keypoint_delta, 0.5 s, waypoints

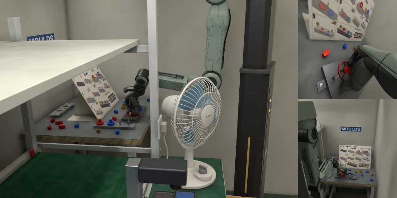R -109 545 1617, 1 100 0, -44 0 90, 23, tips 22 27 129, 22 85 130, 8 52 89, -13 48 79. Base. Camera 1371, -1 27 96, 100 3 0

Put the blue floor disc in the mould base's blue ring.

R520385654481499491517499509t501498500i500503499m500500500r500500500
